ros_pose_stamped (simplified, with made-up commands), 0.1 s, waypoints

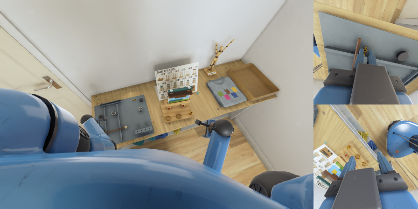R 360 -244 1029, 25 -3 -97, -97 2 -25, 66. L 266 532 791, 0 0 -100, 84 54 0, 14. Base. Camera 94 14 1734, 47 10 -88, 21 -98 0
right_pose: {position: {x: 0.3601, y: -0.2440, z: 1.0294}, orientation: {x: -0.694, y: 0.709, z: -0.096, w: 0.080}}
right_gripper: {position: 0.0664}
left_pose: {position: {x: 0.2656, y: 0.5320, z: 0.7909}, orientation: {x: -0.480, y: -0.877, z: -0.001, w: 0.001}}
left_gripper: {position: 0.0145}
base: {forward: 0.0000, left: 0.0000, turn_left: 0.000}

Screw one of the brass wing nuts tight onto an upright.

right_pose: {position: {x: 0.3605, y: -0.2448, z: 1.0291}, orientation: {x: -0.694, y: 0.709, z: -0.094, w: 0.081}}
left_pose: {position: {x: 0.2651, y: 0.5319, z: 0.7857}, orientation: {x: -0.481, y: -0.877, z: 0.003, w: 0.001}}
base: {forward: 0.0000, left: -0.0002, turn_left: 0.000}
